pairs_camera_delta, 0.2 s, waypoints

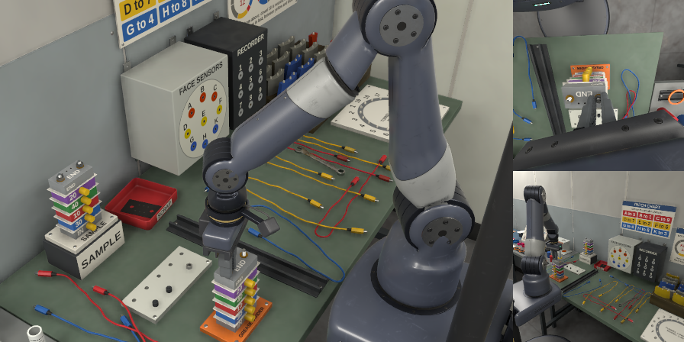R -51 170 1080, -1 80 60, -29 57 -77, 12. Base. Camera 943, 1 -81 -59

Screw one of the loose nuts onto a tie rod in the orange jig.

position x=-1 y=+0 z=-1 rotation rx=-0.3 ry=+21.1 rz=+16.0 grip=-12 | base forward=+0 left=+0 turn_left=+0.0
